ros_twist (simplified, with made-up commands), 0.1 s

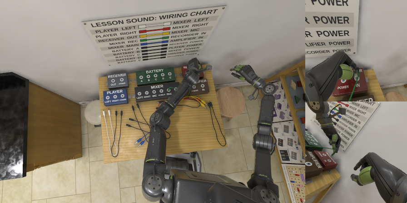R 705 -197 975, 41 46 -79, 54 58 62, 6, tips 15 32 124, 15 62 126, 6 43 74, -10 40 66, -22 39 60. L 735 3 945, 26 -55 -79, -91 -42 0, 0, tips 11 -42 125, 16 -53 126, 7 -45 65, -10 -42 58, -22 -41 52. Base. Camera 239 246 1965, 21 3 -98, 13 -99 0

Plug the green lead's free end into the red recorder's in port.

right_twist: {linear: {x: 0.000, y: 0.000, z: 0.000}, angular: {x: 0.00, y: 0.00, z: 0.00}}
right_gripper: {position: 0.006}
right_thumb: {thumb_x: 0.000, thumb_y: 0.000, thumb_z: 0.000}
right_index: {index_x: 0.000, index_y: 0.000, index_z: 0.000}
right_middle: {middle_x: 0.000, middle_y: 0.000, middle_z: 0.000}
right_ring: {ring_x: 0.000, ring_y: 0.000, ring_z: 0.000}
right_little: {little_x: 0.000, little_y: 0.000, little_z: 0.000}
left_twist: {linear: {x: 0.006, y: -0.001, z: -0.002}, angular: {x: -0.09, y: 0.08, z: 0.00}}
left_gripper: {position: 0.000}
left_thumb: {thumb_x: 0.000, thumb_y: 0.000, thumb_z: 0.000}
left_index: {index_x: 0.000, index_y: 0.000, index_z: 0.000}
left_middle: {middle_x: 0.000, middle_y: 0.000, middle_z: 0.000}
left_ring: {ring_x: 0.000, ring_y: 0.000, ring_z: 0.000}
left_little: {little_x: 0.000, little_y: 0.000, little_z: 0.000}
cmd_vel: {linear: {x: 0.000, y: 0.000}, angular: {z: 0.00}}
